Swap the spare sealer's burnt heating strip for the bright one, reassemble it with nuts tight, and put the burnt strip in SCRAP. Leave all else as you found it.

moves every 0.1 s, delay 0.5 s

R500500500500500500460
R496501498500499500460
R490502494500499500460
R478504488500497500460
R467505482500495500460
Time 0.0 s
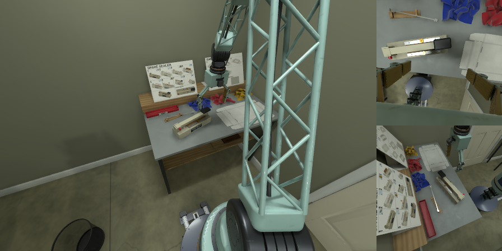C545 R543639440500600500593500538176e544469358

R458507477500494500460
R455507476500494500460
R454508475500494500460
R453508474499493501460
R453508474499493502460
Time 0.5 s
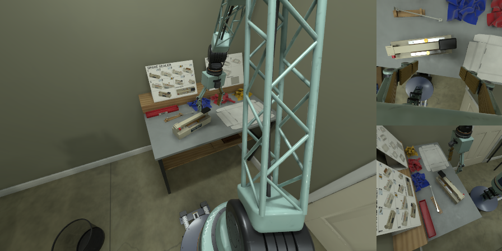C545 R534641435500600500591500542136e539468356

R454508475499493502460
R455508475499494501460
R457507477499494501460
R465506481499495502460
R476504486499497502500
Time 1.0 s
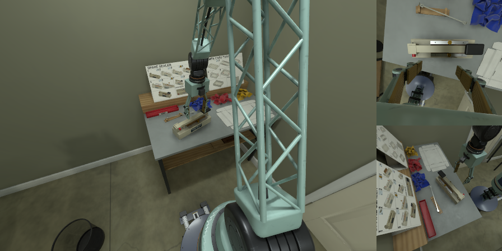C545 R509645421501600501585498553103e524466351

R487502493499498502500
hold
hold
R500500500
hold
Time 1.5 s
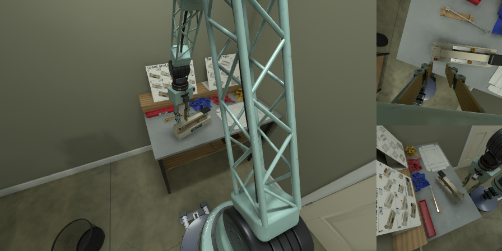C545 R489649410502600501580498560034e512466347

R500502500
R500506500
R500511500
R500515500
R500517501
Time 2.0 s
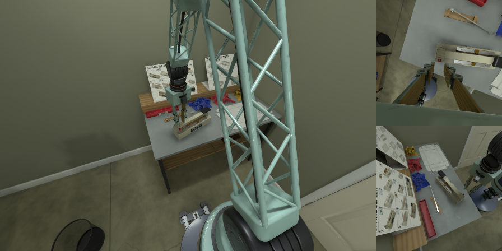C545 R488649410500600500579499561034e512466348

R500517500
R500517500
R500518500
R500517500
R500517500
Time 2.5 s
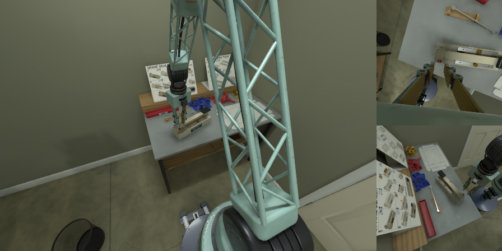C545 R488655410500600500579500561034e510470352

R499515500
R499511500500500501500
R500506500
hold
hold
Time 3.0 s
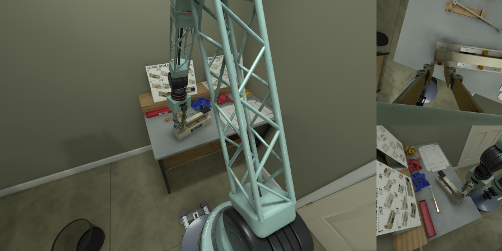C545 R488664410500600500579500561034e508475359

R500500500500500500474
hold
hold
hold
hold
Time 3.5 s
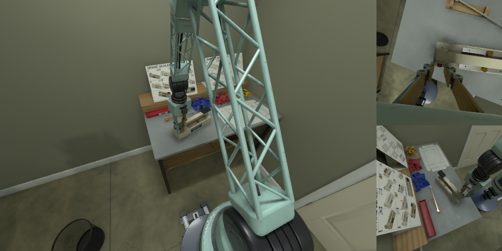C545 R488667410499600500579501561034e507477361

hold
hold
hold
R501500498
R503500496
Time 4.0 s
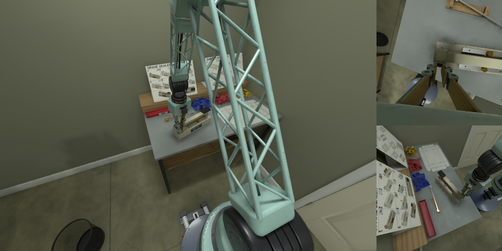C545 R488668410500600500579501561014e507477361

R506500493
R507500490
R509500488
R509500488
R509500488
R509500488
R509499487
